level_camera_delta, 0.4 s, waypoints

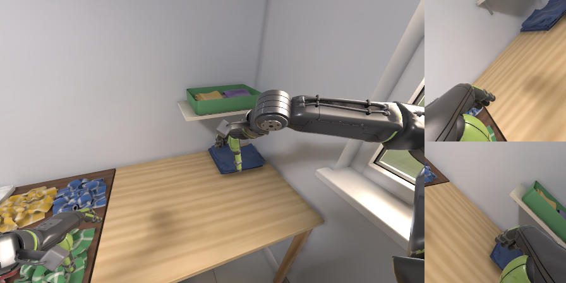R 48 309 410, -4 100 8, -48 -9 87, 96, tips 15 -11 124, 21 104 125, 4 104 125, -12 105 122, -28 103 103. L -330 447 226, 1 99 12, 1 12 -99, 96, tips 15 10 124, 21 -104 125, 4 -104 126, -13 -105 122, -28 -103 103. Base. Head -18 32. Camera 1461, 0 53 85, 100 0 0

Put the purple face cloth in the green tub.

R511540473503501502500t500501500i500500500m500500500r500500500l500500500 L503496495501498500500t500500500i500501500m500500500r500500500l500500500 B500500500 E500501
